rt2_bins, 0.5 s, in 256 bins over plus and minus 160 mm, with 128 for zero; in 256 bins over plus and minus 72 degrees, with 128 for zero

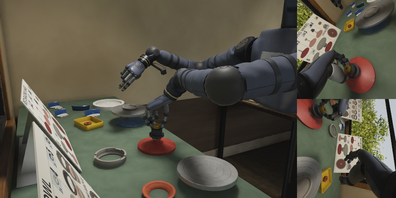R 620 -334 211, 66 -13 -74, 27 96 7, 53, tips 15 13 124, 24 81 125, 6 80 125, -10 40 66, -22 39 59. L 498 -105 98, -1 1 -100, -91 42 1, 22, tips 16 -29 124, 24 -65 125, 7 -66 125, -10 -40 62, -21 -40 56. Base. Camera 644 800 434, -12 -96 -24, -99 12 0

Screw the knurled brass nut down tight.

0 128 128 128 128 128 128 114 128 128 128 128 128 128 128 128 128 128 128 128 128 128 128 127 128 128 128 128 50 237 128 128 128 128 128 128 127 127 128 128 128 125 127 128 126 128 128 128
